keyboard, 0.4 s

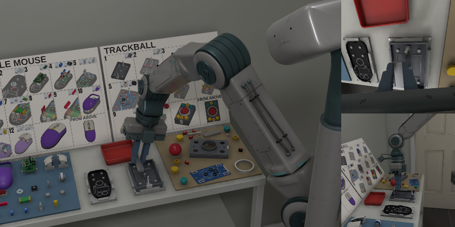R -108 974 1291, -23 97 -11, 93 25 26, 15. Camera 1857, -1 54 84, 100 2 0

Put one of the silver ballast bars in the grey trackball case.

> a1 f11 s3 x15
